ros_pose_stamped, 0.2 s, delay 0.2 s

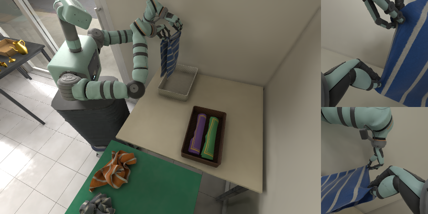R 567 87 394, 49 15 -86, 53 73 43, 0, tips 7 35 103, 18 37 104, 2 47 106. L 650 207 382, 49 8 -87, -72 60 -34, 0, tips 12 -32 105, 18 -43 106, 4 -43 106. Base. Camera 543 -746 838, -4 61 -79, 100 -2 -7
right_pose: {position: {x: 0.5666, y: 0.0872, z: 0.3944}, orientation: {x: 0.331, y: 0.906, z: 0.158, w: 0.213}}
right_gripper: {position: 0.0000}
right_thumb: {thumb_x: 0.0068, thumb_y: 0.0350, thumb_z: 0.1033}
right_index: {index_x: 0.0177, index_y: 0.0368, index_z: 0.1036}
right_middle: {middle_x: 0.0017, middle_y: 0.0468, middle_z: 0.1060}
left_pose: {position: {x: 0.6497, y: 0.2070, z: 0.3818}, orientation: {x: -0.439, y: 0.861, z: -0.076, w: 0.243}}
left_gripper: {position: 0.0000}
left_thumb: {thumb_x: 0.0118, thumb_y: -0.0323, thumb_z: 0.1053}
left_index: {index_x: 0.0176, index_y: -0.0426, index_z: 0.1056}
left_middle: {middle_x: 0.0042, middle_y: -0.0429, middle_z: 0.1059}
base: {forward: 0.0000, left: 0.0000, turn_left: 0.000}

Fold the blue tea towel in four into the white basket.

right_pose: {position: {x: 0.5659, y: 0.0854, z: 0.3938}, orientation: {x: 0.333, y: 0.905, z: 0.157, w: 0.211}}
right_thumb: {thumb_x: 0.0188, thumb_y: 0.0705, thumb_z: 0.0809}
right_index: {index_x: 0.0137, index_y: 0.0143, index_z: 0.0884}
right_middle: {middle_x: 0.0045, middle_y: 0.0313, middle_z: 0.0976}
left_pose: {position: {x: 0.6500, y: 0.2064, z: 0.3813}, orientation: {x: -0.439, y: 0.862, z: -0.074, w: 0.243}}
left_thumb: {thumb_x: 0.0156, thumb_y: -0.0565, thumb_z: 0.0948}
left_index: {index_x: 0.0162, index_y: -0.0260, index_z: 0.0978}
left_middle: {middle_x: 0.0042, middle_y: -0.0344, middle_z: 0.1012}
base: {forward: 0.0000, left: 0.0000, turn_left: -0.001}
